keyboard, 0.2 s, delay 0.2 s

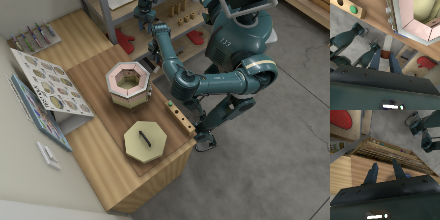R -97 881 959, -5 99 -9, 93 1 -37, 40. L -7 855 699, 1 100 0, -78 0 63, 25. Base. Camera 1872, 1 89 46, 100 -2 0

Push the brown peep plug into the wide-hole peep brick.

L> a8 f28 w17 k4 e2 j4 x9
